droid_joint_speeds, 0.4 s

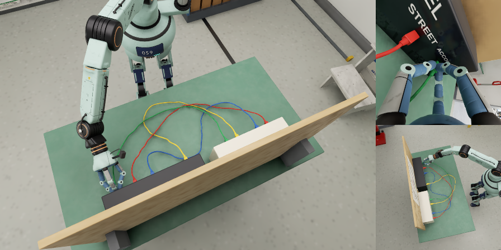R joints 26 65 63 -69 -39 112, 770 -239 87, 89 19 -41, 37 -83 42, 3, tips 0 -14 145, 1 0 144, -11 7 146. Torso joints 277. Base. Camera 973 -43 1018, -40 13 -91, 22 97 4

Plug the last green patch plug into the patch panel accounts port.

[0.02, -0.07, 0.12, 0.05, -0.04, -0.08, 0.92, 0.000, -0.005, 0.004, 0.006, 0.003, 0.007, -0.007, 0.003, 0.006, 0.000, 0.000, 0.000, 0.000]
